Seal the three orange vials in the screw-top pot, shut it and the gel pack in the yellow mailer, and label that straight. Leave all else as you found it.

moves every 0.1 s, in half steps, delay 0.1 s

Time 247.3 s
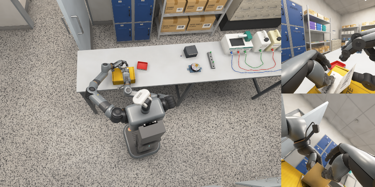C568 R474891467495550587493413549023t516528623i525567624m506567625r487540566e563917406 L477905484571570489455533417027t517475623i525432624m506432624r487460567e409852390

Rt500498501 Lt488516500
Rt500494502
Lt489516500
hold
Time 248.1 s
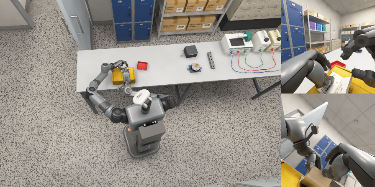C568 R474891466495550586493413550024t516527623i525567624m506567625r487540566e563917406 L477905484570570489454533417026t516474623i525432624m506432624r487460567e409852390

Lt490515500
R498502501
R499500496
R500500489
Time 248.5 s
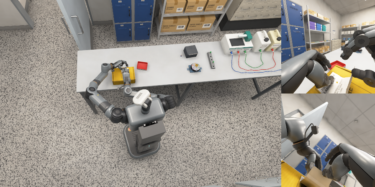C568 R474891466495550587493413550024t516527623i525567624m506567625r487540566e563918406 L477905484570570489454533417026t516474623i525432624m506432624r487460567e409852390

R501500485e504500500 Lt490515500
R499504481
R501506478 Lt491515500
R500508483
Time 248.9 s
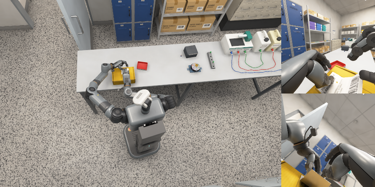C568 R474891462495550587493413549024t516527623i525567624m506567625r487540566e563918405 L477905484570570489454533417026t516474623i525432624m506432624r487460567e409852390

R500504494 Lt491515501
hold
hold
hold
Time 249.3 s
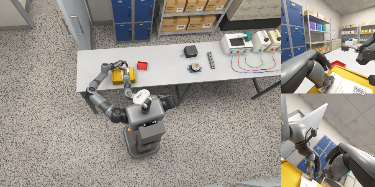C568 R474891459495550587493413550024t516527623i525567624m506567625r487540566e564918404 L477905484570570489454533417026t517474623i525432624m506432624r487460567e409852390

R502516482t500505500i500496500m500495500 L497516499
R506532459 L498508501
R508540448i500496500 L497498503
R509542443t501503499i500499500m500498499 L495492504
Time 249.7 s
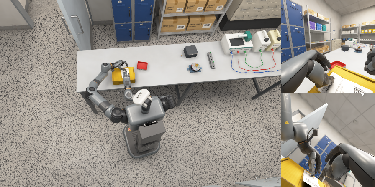C568 R476896454495550586493413550016t516531623i525564624m506563625r487540566e566920400 L477905484570570489454533417028t515477624i525432624m506432624r487460567e409852390

R509546443t500501500i500499500 L495496510t494510499
R509550450500498500500t500502500m500498500 L497502514t497505499
R507558472496496501500t500505499i500497499m500497499r500500498 L499516513t499500499
R504568492495496504500t500499500i500499500m500501500r500500501 L499526509t500497500
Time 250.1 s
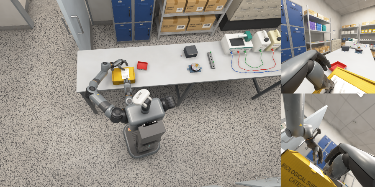C568 R477906442494550586492413549012t517533623i525563624m506561624r487540566e571922394 L477903486570570489454533417038t512487624i525432624m506432624r487460567e410852392

R500568506495496504500r500500501e517500500 L500528504t500493500
R499562513494496502500m500502501r500500501 Lt498492499
R501546519496496501500 L508522504t497492499
R503532520 L510518503t496493499
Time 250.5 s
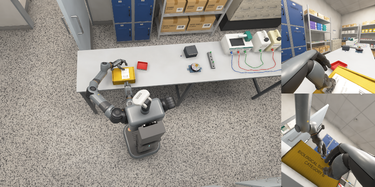C568 R477919443490552585493415552013t517532623i525562624m506562624r487540567e574922394 L476905487570571489454532417032t518480624i525432624m506432624r487460567e411852392

R499518522498500501500 L508514497t495495500
R496510518498500501500 L506512487t494497500
R496504512 L506512476
L506512466
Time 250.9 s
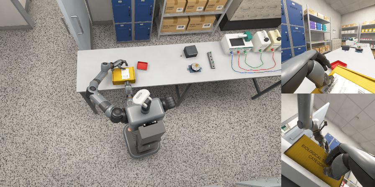C568 R477923446490553584493415552013t517532623i525562624m506561624r487540567e574922395 L477906485570571489454533417021t515470623i525432624m506432624r487460567e409852390

L506512457
Rm500502501 L504510454t499508501
Ri500501500m500503501 L506510453t499510502
L506510453t499512502
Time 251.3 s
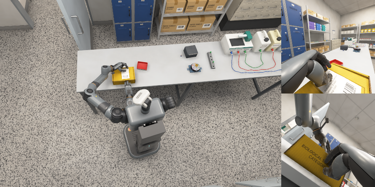C568 R477923446490553584493415552013t517532623i525561624m506560624r487540567e574922395 L478906477570571490454533417018t515466622i525432624m506432624r487460567e405852385

Rm500504501 L507510455t499512502
L506510457t499513502
L505510462t499513502
L505508466t498513502
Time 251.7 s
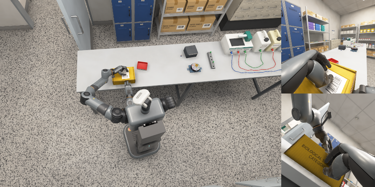C568 R477923446490553584493415552013t517532623i525562624m506561624r487540567e574922395 L478906468570571490454533417022t517470622i525432624m506432624r487460567e400851378

Rm500505502 L504492482t498513502
L502474506
L507472548t498506501
L513480576t501495499
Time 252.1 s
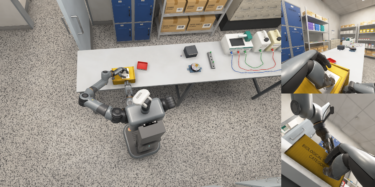C568 R477923447490553584493415552015t517532623i525562624m506564625r487540567e574922395 L479903466570571490454533417035t516483625i525432624m506432624r487460567e400848377

Rm500501500 L511490558t501492499
Rm500500499 L504498522
L498500501
Rm500499500 Lt500498500
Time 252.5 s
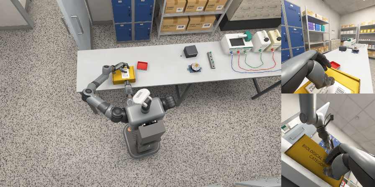C568 R477923447490553584493415553015t517532623i525562624m506565625r487540567e574922395 L481902475570571489454533418028t516476624i525432624m506432624r487460567e404849383

Rm500498500
hold
R502500499 L503502501
R503498497 L501502502
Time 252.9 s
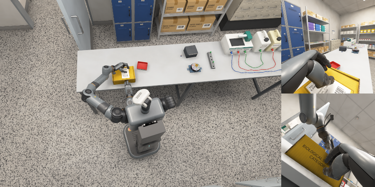C568 R477923447490553584493415553015t517532623i525562624m506563625r487540567e574922395 L481901475570571489454533417027t516475624i525432624m506432624r487460567e403849383

R502496495 L500502500
R501498497
hold
hold
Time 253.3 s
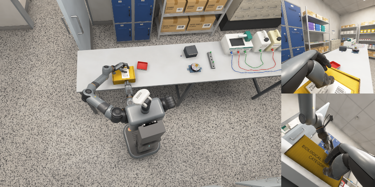C568 R477922446490553584493415553014t517532623i525562624m506563625r487540567e574922395 L481902475570571489454533417027t516475624i525432624m506432624r487460567e404849383

L507504542
L512510579
L510522569
L504530533
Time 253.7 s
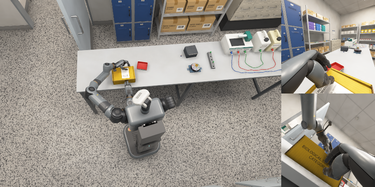C568 R477922446490553584493415553014t517532623i525562624m506563625r487540567e574922395 L483903485570570489454533418027t516475624i525432624m506432624r487460567e409851390

L500522504
L500512487e497498497
L503510473
L506510459t497505501
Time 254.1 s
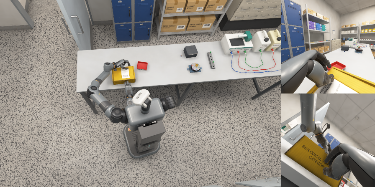C568 R477922446490553584493415552014t517532623i525562624m506563625r487540567e574922395 L483906485570570489454533417021t518469623i525432624m506432624r487460567e411853392

L508510448t497507501
L508510440t497509501
L505510438t496511502
L506508440t496513502
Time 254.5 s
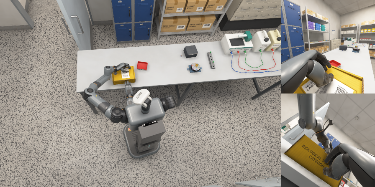C568 R477922446490553584493415552014t517532623i525562624m506563625r487540567e574922395 L484907474570571490454533417020t518468622i525432624m506432624r487460567e404852384

L506510442t496513502
L508508448t496514502
L505492466t496516502
L497476497t496516502
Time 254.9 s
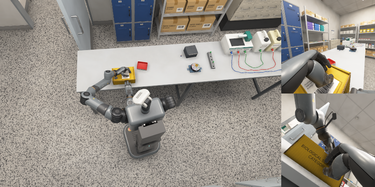C568 R478922446490553584493415552014t517532623i525562624m506562625r487540567e574922395 L485906465570571490454533417023t517471623i525432624m506432624r487460567e401851378

L472472540
L447480575t501497500
L433494591t503491499
L436508587
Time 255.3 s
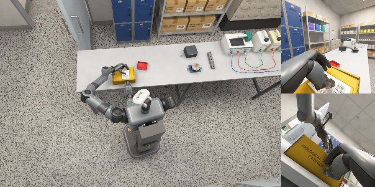C568 R478922446490553584493415552014t517532623i525562624m506562625r487540567e574922395 L477902475570571489454533418034t514483624i525432624m506432624r487460567e402848381

L460520559t502494499
L485528529
L498522505
L501512491
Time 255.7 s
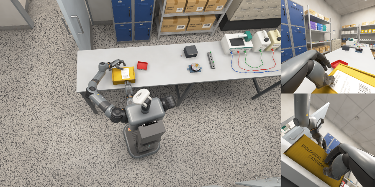C568 R477922446490553584493415552014t517532623i525562624m506562625r487540567e574922395 L471906486570570489454533418025t519473623i525432624m506432624r487460567e409853391

L505510473t497501501
L508510459t497504501
L506510447
L506510440t497509502
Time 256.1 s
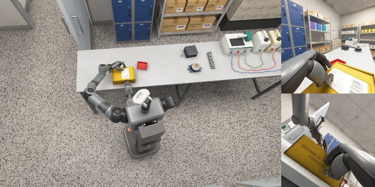C568 R478922446490553584493415553014t517532623i525562624m506562625r487540567e574922395 L472906479570570489454533417020t518468622i525432624m506432624r487460567e405851385

L508510440t497510502
L508510442t496512502
L506510442t496513502
L506510447t496514502
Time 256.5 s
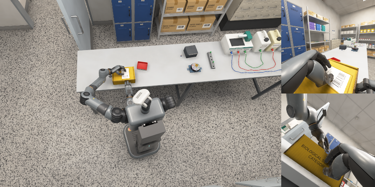C568 R478922446490553584493415552014t517532623i525562624m506562625r487540567e574922395 L473907467570570490455533417020t518469623i525432624m506432624r487460567e399850376

L504510464t496515502
Lt496516502
Lt496516502
L501510497t496516502
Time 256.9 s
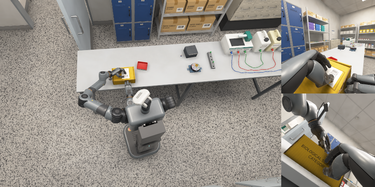C568 R478922446490553584493415553014t517532623i525562624m506562625r487540567e574922395 L473907464570570490454533418023t518471623i525432624m506432624r487460567e398849373

R501498497t500496500i500504500m500504500 L500506496t495517501
R509490478t500491501i501509501m500511500 L498484494t495517501
R521478460t500486500i501514500m500515499 L492458495t495519501i500497500m500497500
R548458467t500488500i501512500m500512500 L464440490t497517499i501491500m500492500
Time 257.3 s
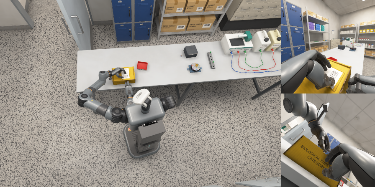C568 R480920442489553584493415553030t517524624i526570625m506571624r487540567e576922393 L472903463570571489454533417038t514486624i525432624m506431624r487460567e397847371

R573442484t500492500m500506500 L434440484t502502499i501491500m500491500
R585434494e575484506 L414450481t504495499
R582436497 L405460480t503492500
R568446498 L403466480t502494500e494476466
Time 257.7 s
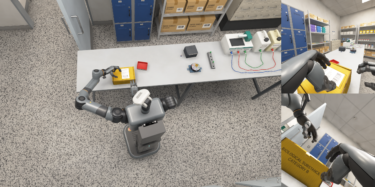C568 R496907439489553584493415553045t517516624i526578625m506577624r487540567e591919393 L455892459570571490454533417048t516487623i526423624m506423625r487460567e395840363

R552458498 L407468479e497478474
R530476500 L419472483
R511492500 L438480487
L466490494
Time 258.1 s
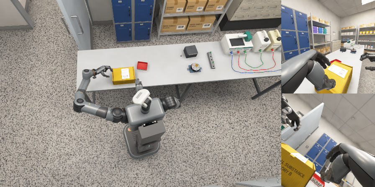C568 R504901439489553584493415553045t517516624i526578625m506577624r487540567e598917393 L438886456570571490454533418045t517484623i526423624m506422625r487460567e394837358

L489496498
hold
hold
hold
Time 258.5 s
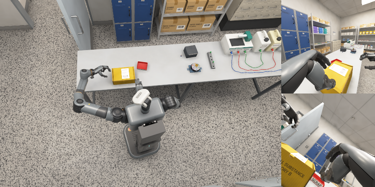C568 R504901439490553584493415553045t517516624i526578625m506577624r487540567e598917393 L436885456570571489454533418045t517484623i526423624m506422625r487460567e394836357

hold
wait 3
R499498498
hold
R500500500
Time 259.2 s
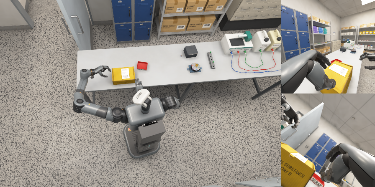C568 R503901439490553584493415553045t517516624i526578625m506577624r487540567e598917393 L436885456570571489454533418045t517484623i526423624m506422625r487460567e394836358

hold
hold
hold
hold
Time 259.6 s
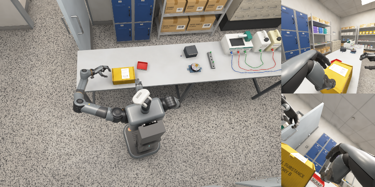C568 R503901439490553584493415553045t517516624i526578625m506577624r487540567e598917393 L436885456570571489454533418045t517484623i526423624m506422625r487460567e394836358

hold
hold
hold
hold
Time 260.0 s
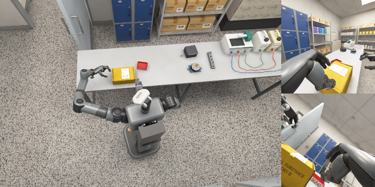C568 R503901439490553584493415553045t517516624i526578625m506577624r487540567e598917393 L436885456570571489454533418045t517484623i526423624m506422625r487460567e394837357

done
